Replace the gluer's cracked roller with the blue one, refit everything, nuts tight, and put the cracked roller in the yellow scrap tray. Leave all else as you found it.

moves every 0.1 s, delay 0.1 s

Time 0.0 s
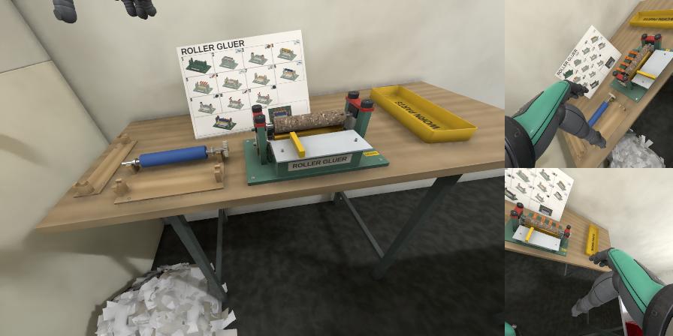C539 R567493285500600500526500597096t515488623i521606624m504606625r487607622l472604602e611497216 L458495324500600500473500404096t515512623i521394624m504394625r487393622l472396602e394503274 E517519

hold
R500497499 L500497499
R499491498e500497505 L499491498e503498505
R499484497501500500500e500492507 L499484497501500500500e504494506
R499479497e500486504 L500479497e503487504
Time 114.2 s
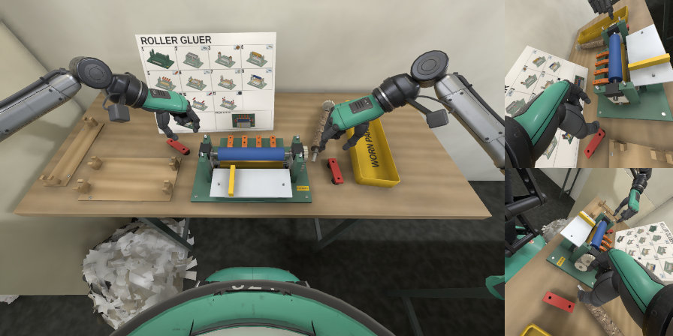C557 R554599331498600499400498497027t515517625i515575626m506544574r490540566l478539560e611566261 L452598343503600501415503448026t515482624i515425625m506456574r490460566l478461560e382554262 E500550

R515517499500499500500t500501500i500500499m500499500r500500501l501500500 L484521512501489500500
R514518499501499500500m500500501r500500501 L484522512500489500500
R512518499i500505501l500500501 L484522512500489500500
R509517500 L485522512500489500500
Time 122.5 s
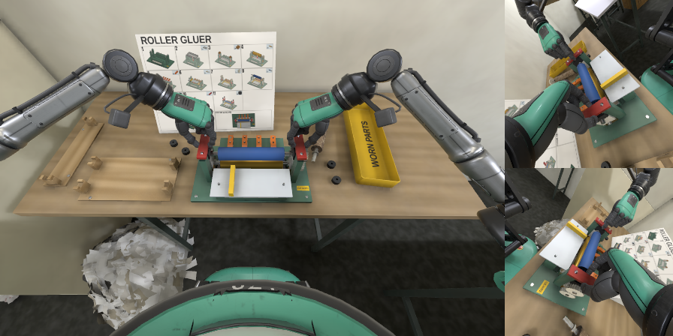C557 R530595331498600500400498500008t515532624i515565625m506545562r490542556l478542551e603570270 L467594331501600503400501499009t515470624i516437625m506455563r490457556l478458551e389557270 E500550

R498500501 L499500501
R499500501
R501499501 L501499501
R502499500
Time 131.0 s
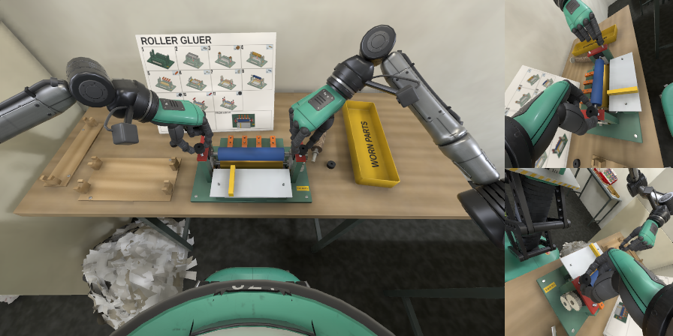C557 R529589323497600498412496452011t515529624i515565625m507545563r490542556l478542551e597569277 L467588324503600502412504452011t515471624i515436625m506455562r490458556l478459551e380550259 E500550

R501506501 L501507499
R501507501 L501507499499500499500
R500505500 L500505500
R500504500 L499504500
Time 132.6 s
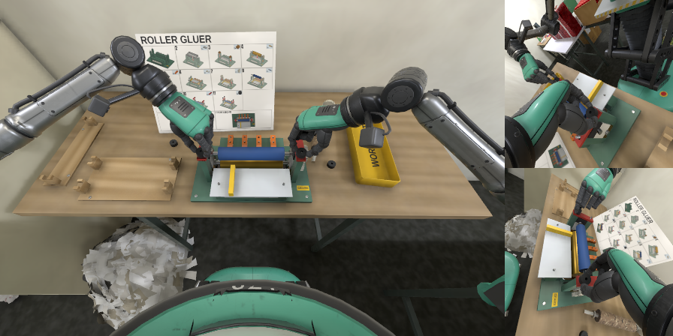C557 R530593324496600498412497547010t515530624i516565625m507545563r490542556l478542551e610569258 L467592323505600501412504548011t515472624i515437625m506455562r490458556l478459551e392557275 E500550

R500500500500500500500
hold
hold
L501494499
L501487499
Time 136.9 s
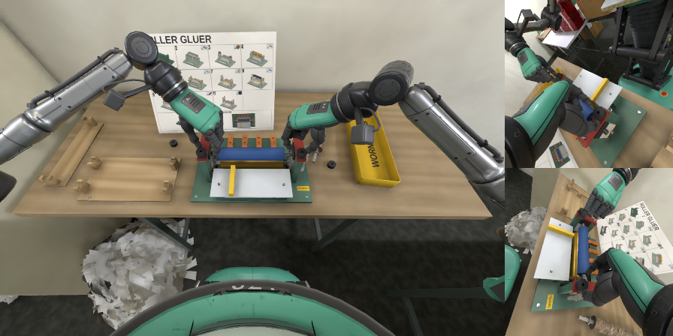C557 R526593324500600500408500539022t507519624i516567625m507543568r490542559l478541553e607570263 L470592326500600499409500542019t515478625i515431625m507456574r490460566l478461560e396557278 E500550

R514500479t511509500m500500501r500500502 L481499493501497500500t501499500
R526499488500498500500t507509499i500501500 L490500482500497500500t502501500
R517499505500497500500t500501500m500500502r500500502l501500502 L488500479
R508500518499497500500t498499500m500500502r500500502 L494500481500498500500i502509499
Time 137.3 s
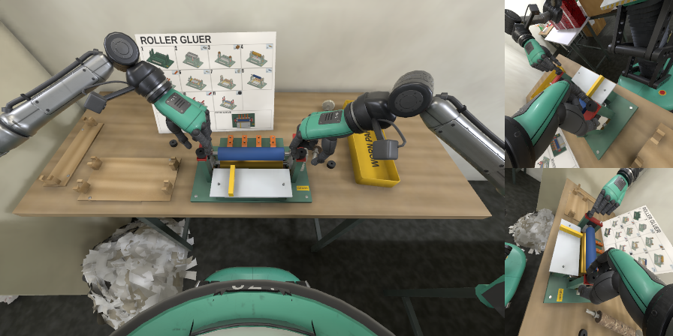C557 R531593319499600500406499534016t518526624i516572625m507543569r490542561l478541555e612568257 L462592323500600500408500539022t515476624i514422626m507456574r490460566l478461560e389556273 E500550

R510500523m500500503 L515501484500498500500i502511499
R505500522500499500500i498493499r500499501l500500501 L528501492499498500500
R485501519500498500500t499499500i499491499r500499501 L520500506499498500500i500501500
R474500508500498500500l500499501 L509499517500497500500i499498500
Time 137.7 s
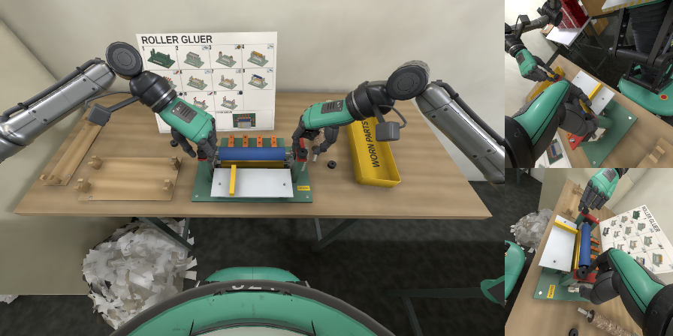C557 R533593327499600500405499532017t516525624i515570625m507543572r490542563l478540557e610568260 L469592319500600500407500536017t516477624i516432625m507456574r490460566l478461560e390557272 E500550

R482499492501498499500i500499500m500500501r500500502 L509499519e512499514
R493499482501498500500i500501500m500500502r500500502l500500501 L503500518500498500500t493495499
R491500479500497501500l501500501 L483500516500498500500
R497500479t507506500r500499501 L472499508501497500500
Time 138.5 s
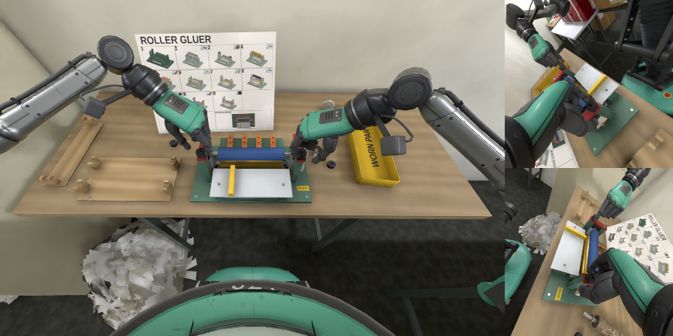C557 R532593320499600500403499524017t517526624i516573626m507543574r490540566l478539559e611568259 L462592323500600500404500528022t514476624i513422626m507456574r490460566l478461560e387556270 E500550

R508500523500498499500t498498500 L517501485500498500500i502512499
R503501522500499499500i499493499 L529501495499498500500
R483501517500498500500i500491499 L519500509499498501500i500501500
R473500506 L507500518500497501500i500498500
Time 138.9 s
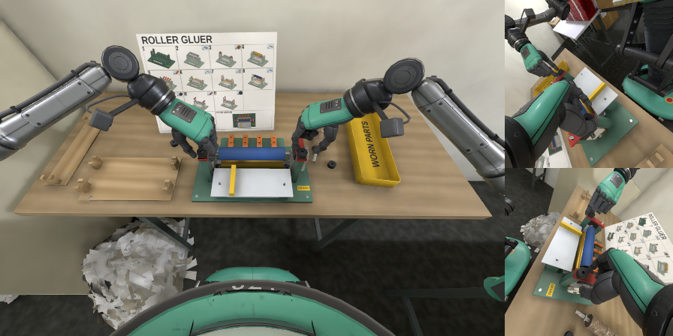C557 R532593327500600500402500521018t515524624i515571625m507543574r490540566l478539559e609569263 L470592319500600500403500526017t516477624i515433625m507456574r490460566l478461560e389557270 E500550

R483499490501498500500i500499500 L507500520501497499500
R495499481501497500500i500501500 L506500517501498499500t494496500
R494500478500497500500 L495499511500498500500t495493499
R499500479499498500500t508506500i500501500 L487498505e493494496
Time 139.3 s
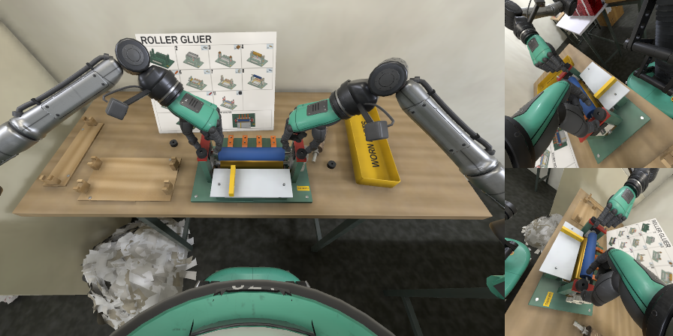C557 R525593322500600501401500517024t509517624i515569625m507543574r490540566l478539559e605571265 L470592327499600499402500521018t514477624i515431625m507456574r490460566l478461560e392558275 E500550

R519500483499498500500t509509500 L489499501t500499500
R528499495500497500500t505507499 L495500500t501501500
R515499510t500501500
R504501519500498500500t498499500
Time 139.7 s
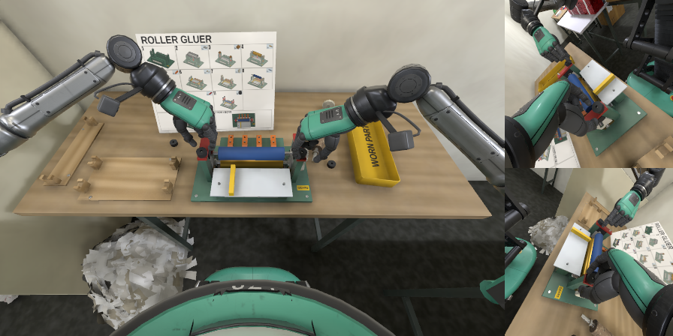C557 R532593320499600500401499513016t517526624i516571625m507543574r490540566l478539559e610568261 L467592328500600500402500521018t514476624i515431625m507456574r490460566l478461560e391556275 E500550

R507501524500498500500i499499500
R506501521500498500500
R494500512500498499500i500491499
R486499504i500493499
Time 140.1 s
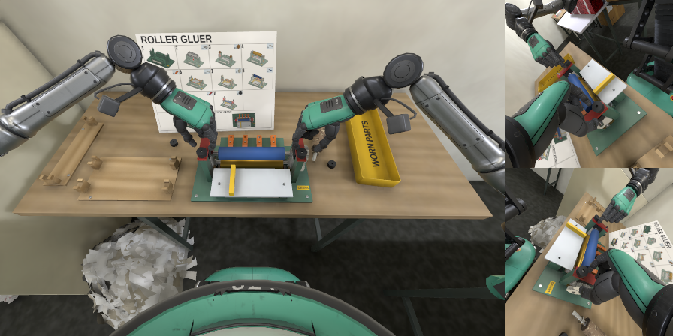C557 R532593327500600500400500510017t515524624i515570625m507543574r490540566l478539559e606569266 L467592328500600499402500521018t514476624i515431625m507456574r490460566l478461560e391556274 E500550

R490499500500499500500i500498500
Ri500501500
R499500500
Ri500501500
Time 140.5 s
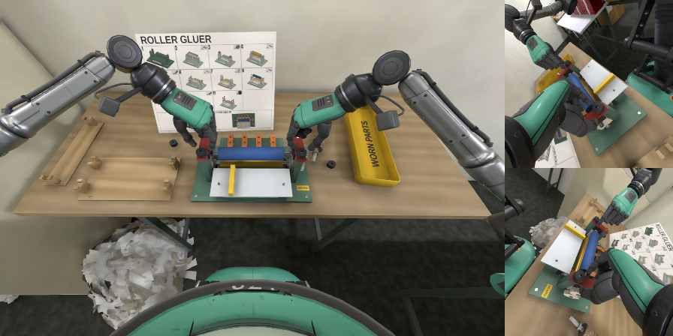C557 R530593328500600500400500509017t515524624i515569625m507543574r490540566l478539559e605570267 L467592328500600500402500521018t514476624i515431625m507456574r490460566l478461560e391556274 E500550

hold
hold
L500499499
hold
hold
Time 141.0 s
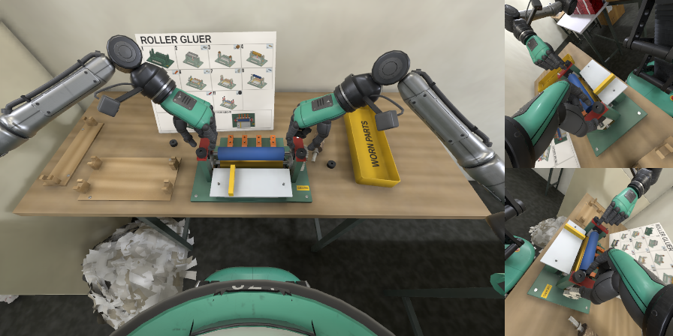C557 R530593328500600500400500509017t515524624i515570625m507543574r490540566l478539559e604570268 L467592328500600500402500521018t514476624i515431625m507456574r490460566l478461560e391556274 E500550

hold
R491500501 L491500502
R483500500 L484500502500499500500
R489500492500499500500 L489500494500498500500
R500500483501498500500 L498500483500498500500
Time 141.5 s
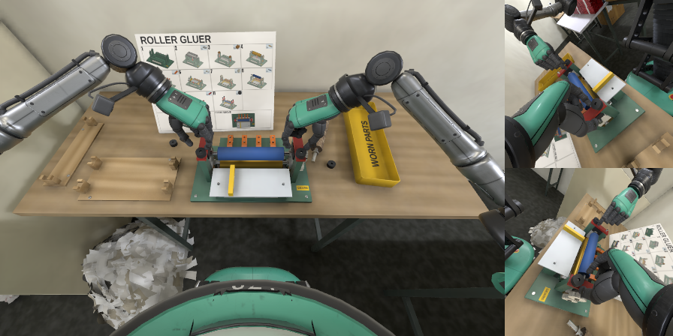C557 R525593327500600500400500509019t514522625i515570625m507543574r490540566l478539559e603571269 L464592328500600500402500520019t514476624i515428625m507456574r490460566l478461560e389556272 E500550

R500500478500497500500 L497500477500498500500
R496499476t506502500 L494500476500498500500i502506500
R510499482500498500500t508505500 L509500482500498500500i502509500
R528499493500497500500t507507499 L527500490500498500500i501509499
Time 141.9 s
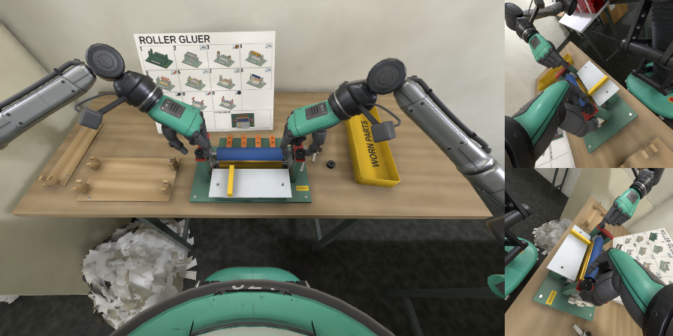C557 R526593319500600500400500505021t513521625i515570625m507543574r490540566l478539559e606570264 L463592320500600500401500516019t514476624i515427626m507456574r490460566l478461560e385555267 E500550

R523500508t501502500 L523500505500498500500i500502500
R506501518499498500500t499500500 L508500517499497500500i499499500
R501501523500498500500t498499500 L503500522
R503501525501498500500 L504501523500498500500
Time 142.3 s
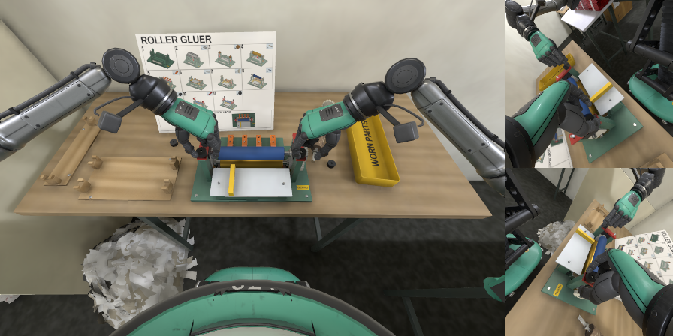C557 R532593322499600500400499501018t516525624i516573626m507543574r490540566l478539559e607569264 L470592322500600500401500513020t520478624i515432625m507456574r490460566l478461560e388557271 E500550

R489501517500498500500i499492499 L489501518501498500500t493494500i500499500
R472500505500498500500i500492499 L472500508501498500500t495492499
R478499491501498499500i500498500 L477499493500497500500t499497500
R495498481501498499500 L493499482500497500500t501500500e487493486
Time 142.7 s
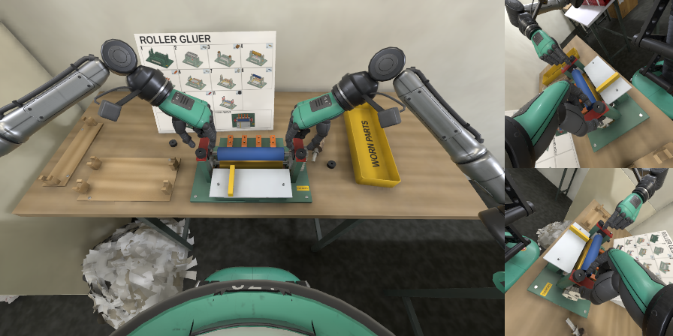C557 R525593327499600500400499498017t515524624i515568625m507543574r490540566l478539559e601571270 L463592327500600500400500509017t513475624i515430625m507456574r490460566l478461560e387556268 E500550

R500499477500498500500i500501500 L498499477500498500500
R499500477499497501500i500501500 L497499476500499500500i502507499
R513500485500497501500t507506500 L512500483500498500500i502510499
R529499497500498500500t505508500 L529500494500498500500i501509499
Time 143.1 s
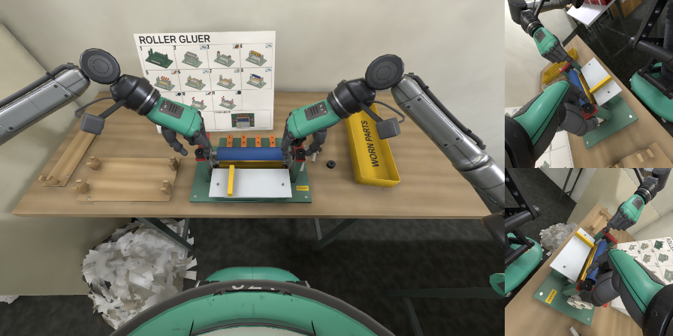C557 R525593320499600500400499494023t512518624i515569625m507543574r490540566l478539559e603571267 L463592320500600500400500506020t515476624i514424626m507456574r490460566l478461560e382553264 E500550

R521500509499498500500t501502500 L522500507499498500500i500502500
R504501518499497500500t499500500 L505500518500498500500i500499500
R499500523 L501500522500497500500
R501500525501499499500t499499500 L502501523
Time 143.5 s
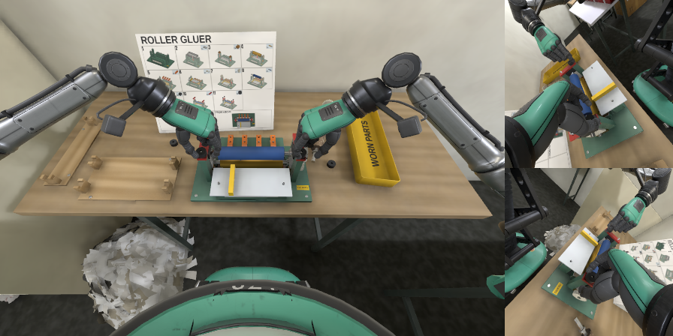C557 R532593322499600499401499490018t516525624i516573626m507543574r490540566l478539559e606569266 L470592322500600500400500503019t521478625i515432625m507456574r490460566l478461560e387556269 E500550

R486501516501498499500i499492499 L487501516500498500500t492494499
R471501502500498500500i500492499 L471500505500498500500t494493498
R479499488500498500500i500498500 L478499491501497500500t499497499
R497498480501497500500 L496499481t501500500
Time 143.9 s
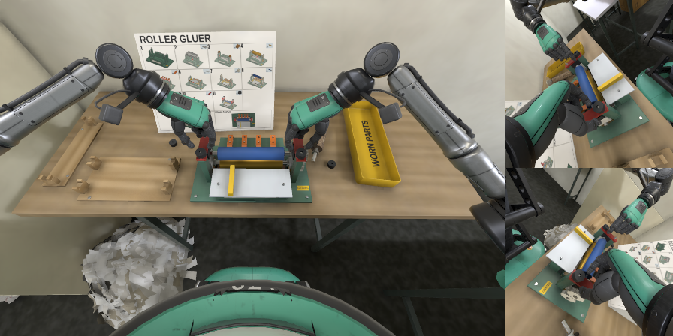C557 R526593327499600500401499487017t515524624i515569625m507543574r490540566l478539559e599571272 L464592327499600499400499499017t513476624i515431625m507456574r490460566l478461560e386555268 E500550

R503499477500497500500i500501500 L501500477500498500500t502501501i500501500
R502500477t506503500 L498500476499498500500
R515500486500498500500t507506500 L503500484499498500500i502509499e494494493
R529499500500497500500t505507499 L512500495500498500500i502510499
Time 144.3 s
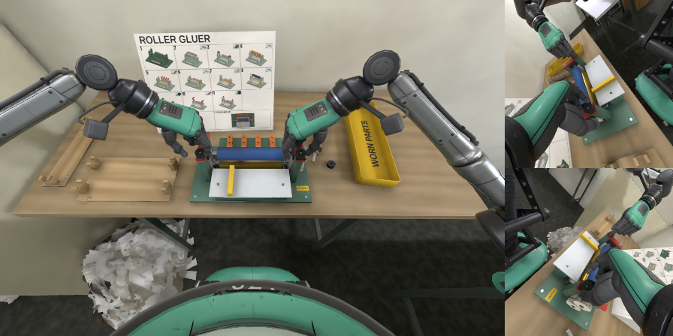C557 R527593319500600500401500484020t514521625i515569625m507543574r490540566l478539559e604570267 L463592319500600500400500495020t515476625i514426626m507456574r490460566l478461560e381553261 E500550

R520499512t501502500 L513500501i500503500
R501501519499498500500t499500500 Li499499500
R496500523500497500500 Li499498500
R498500524
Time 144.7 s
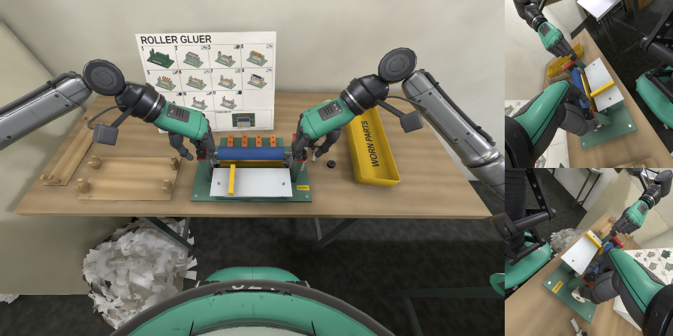C557 R533593322499600499402499480019t516524624i516574626m507543574r490540566l478539559e604570268 L467592319500600500400500493017t515476625i515432625m507456574r490460566l478461560e383554264 E500550

R485501512501499500500i499491499
R471500497501498500500i500492499
R481499486500497500500i500498500
R500499482500497500500i500501500
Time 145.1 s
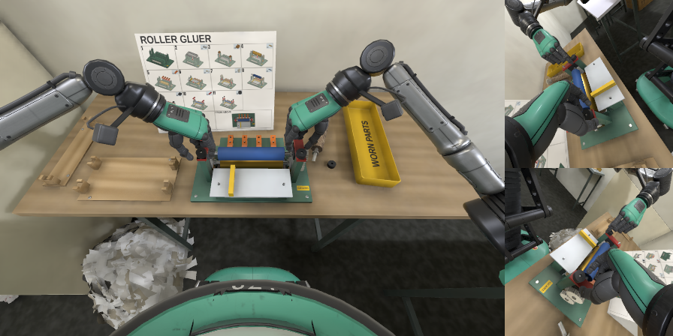C557 R526593327499600500403499477017t515524624i515569625m507543574r490540566l478539559e598571274 L467592319500600500400500493018t515476625i515431625m507456574r490460566l478461560e383553263 E500550

R504500478500498500500
R501500477500498500500t506503500
R507500486500498500500t508507499
R514500498500498500500t505509499
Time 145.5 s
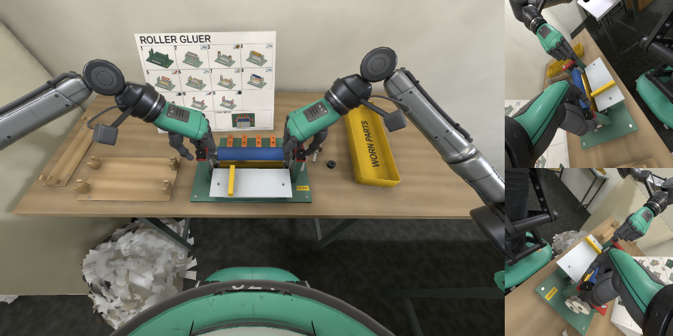C557 R526593319500600500404500473024t512517625i515570625m507543574r490540566l478539559e601571270 L467592319500600500400500493018t515476625i515431625m507456574r490460566l478461560e383553263 E500550

R512499503t501503500
R505500502499499500500t499500500
hold
Rt499499500
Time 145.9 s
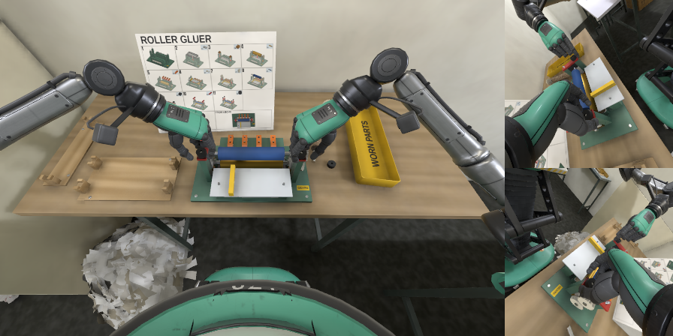C557 R531593319500600500404500471017t516525624i515570625m507543574r490540566l478539559e603570269 L467592319500600500400500493018t515476625i515431625m507456574r490460566l478461560e383554263 E500550

R501499500 L501499499
R510500503 L510499499
R516500506 L517500501
R507500511500499500500 L509500508500499500500
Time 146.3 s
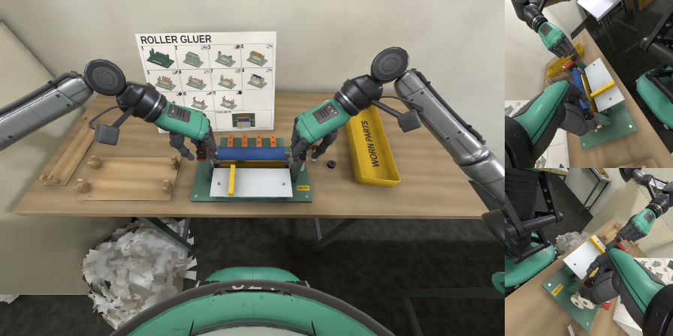C557 R533593320500600500404500471017t516524624i515570625m507543574r490540566l478539559e605569268 L470592319500600500400500493018t515476625i515431625m507456574r490460566l478461560e385555266 E500550

R494500515500498500500 L497499516500498500500
R492500521501498500500 L497499522500497500500
R495500525501498500500i498497500 L499500524500497500500t494500499
R484501514i499492499 L485501517501498500500
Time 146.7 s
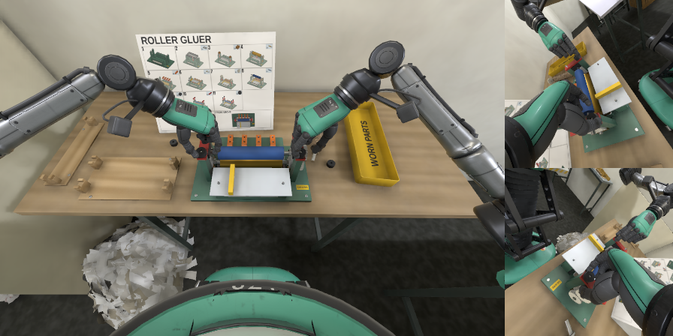C557 R532593327499600500405499468021t516524624i515577626m507543574r490540566l478539559e600570275 L471592326500600499400500490023t522482625i515431625m507456574r490460566l478461560e388556271 E500550

R471501496500498500500i500491499e488502510 L470500503501498500500t492492498
R482500484i500497499 L479499489500497500500t498497499
R501498480501498500500i500501500 L498498480t500499500
R508499478500497500500 L504500476500498500500t502501501i501501500
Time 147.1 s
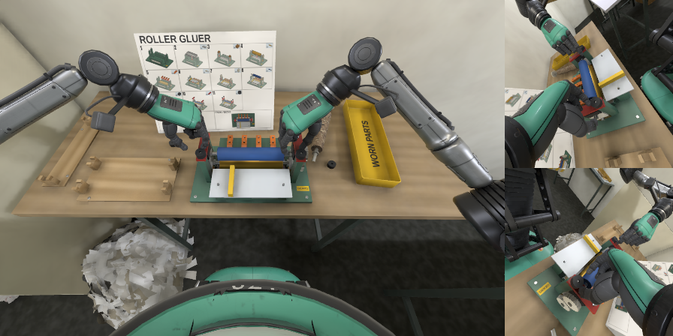C557 R525593325500600500406500465018t514523624i515568625m507543574r490540566l478539559e597570275 L462592326500600500401500487018t513476624i514429625m507456574r490460566l478461560e383553263 E500550

R506500478500497500500 L503500475500498500500i502507500
R517500490500498500500t507506500 L514500486500498500500i502510499
R529499506500498500500t505507499 L529500500500498500500i501509499
R517500517499497500500t501502500 L521500512499498500500i500502500
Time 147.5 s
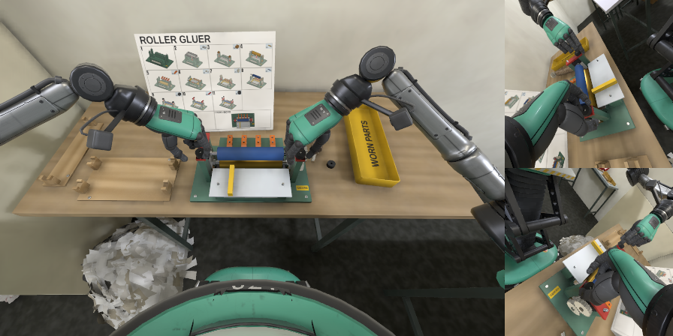C557 R532593320500600501408500461018t516523624i515570625m507543574r490540566l478539559e603569271 L468592319500600501401500483018t515477625i515431625m507456574r490460566l478461560e383555264 E500550

R497501519t499500500 L502500519499498500500i499499500
R491500521500498500500 L495500522500498500500
R493500522501498499500i499495499 L496500522501497500500t494498499i500499500
R482501509500498499500i499491499 L484501513t492495499i500499500e494493495
